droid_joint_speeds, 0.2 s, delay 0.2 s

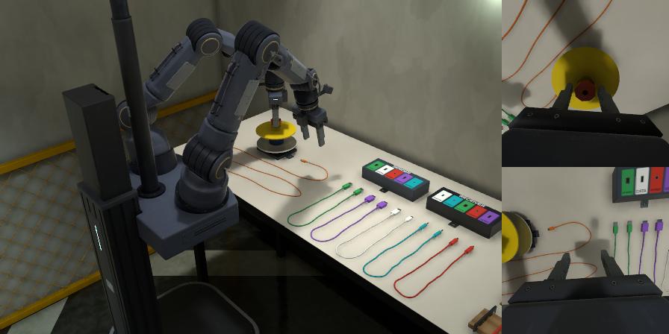R joints -14 24 -8 107 -27 43 23, 478 -195 963, 21 0 -98, 1 -100 0, 59. L joints -47 59 -50 79 25 62 142, 533 56 927, -1 0 -100, 63 78 -1, 48. Torso joints 513. Base. Camera -629 -1297 1777, 52 69 -51, 77 -63 -5

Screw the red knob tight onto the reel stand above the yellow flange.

[0.00, 0.00, 0.00, 0.00, 0.00, 0.00, 0.00, 0.46, 0.01, 0.01, 0.01, -0.01, 0.00, 0.00, 0.03, 0.76, 0.000, 0.000, 0.000, 0.00]
